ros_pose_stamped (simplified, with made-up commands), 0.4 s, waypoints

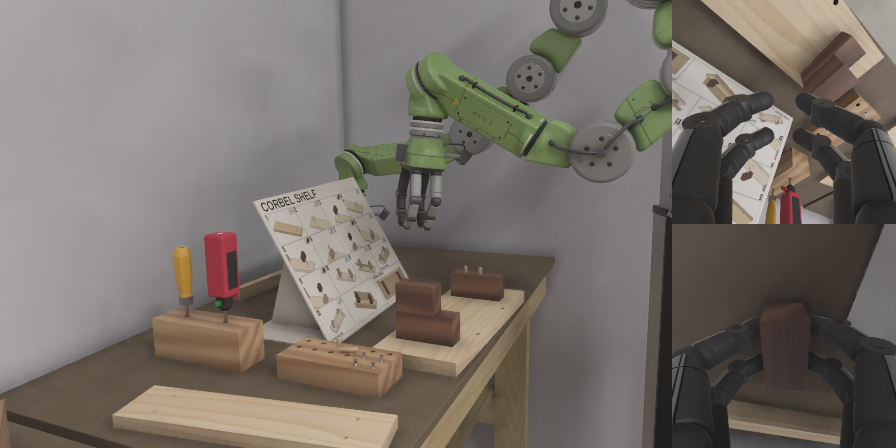R 577 -359 41, 0 0 -100, 19 98 0, 30, tips 19 -22 145, 18 24 146, -18 24 146, -18 -22 145. L 441 87 222, 14 4 -99, -26 97 0, 18, tips 19 17 146, 18 -17 147, -18 -17 147, -18 16 147. Base. Camera 481 1224 420, 9 -98 -17, -100 -9 -4
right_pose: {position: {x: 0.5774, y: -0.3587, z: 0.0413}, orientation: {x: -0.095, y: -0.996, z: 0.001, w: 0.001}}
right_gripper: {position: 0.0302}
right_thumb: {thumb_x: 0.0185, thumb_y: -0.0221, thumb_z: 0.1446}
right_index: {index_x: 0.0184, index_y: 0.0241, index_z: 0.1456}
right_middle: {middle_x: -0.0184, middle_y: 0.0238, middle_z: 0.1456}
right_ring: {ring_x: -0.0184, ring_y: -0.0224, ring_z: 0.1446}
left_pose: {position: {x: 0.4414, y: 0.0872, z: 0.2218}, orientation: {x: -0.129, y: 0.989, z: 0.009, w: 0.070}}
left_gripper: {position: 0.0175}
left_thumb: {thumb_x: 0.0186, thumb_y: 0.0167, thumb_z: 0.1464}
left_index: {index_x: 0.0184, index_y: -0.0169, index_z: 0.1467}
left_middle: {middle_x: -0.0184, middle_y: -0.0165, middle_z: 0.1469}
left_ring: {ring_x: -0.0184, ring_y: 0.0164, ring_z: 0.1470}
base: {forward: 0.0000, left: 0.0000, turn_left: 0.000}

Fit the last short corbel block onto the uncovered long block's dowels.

right_pose: {position: {x: 0.5772, y: -0.3590, z: 0.0538}, orientation: {x: -0.095, y: -0.996, z: 0.001, w: 0.000}}
right_gripper: {position: 0.0157}
right_thumb: {thumb_x: 0.0183, thumb_y: 0.0271, thumb_z: 0.1071}
right_index: {index_x: 0.0184, index_y: -0.0382, index_z: 0.0834}
right_middle: {middle_x: -0.0184, middle_y: -0.0389, middle_z: 0.0828}
right_ring: {ring_x: -0.0184, ring_y: 0.0389, ring_z: 0.0859}
left_pose: {position: {x: 0.4411, y: 0.0873, z: 0.2219}, orientation: {x: -0.129, y: 0.989, z: 0.009, w: 0.070}}
left_gripper: {position: 0.0177}
left_thumb: {thumb_x: 0.0189, thumb_y: 0.0160, thumb_z: 0.1463}
left_index: {index_x: 0.0184, index_y: -0.0172, index_z: 0.1467}
left_middle: {middle_x: -0.0184, middle_y: -0.0161, middle_z: 0.1469}
left_ring: {ring_x: -0.0184, ring_y: 0.0165, ring_z: 0.1472}
base: {forward: 0.0000, left: -0.0001, turn_left: 0.000}
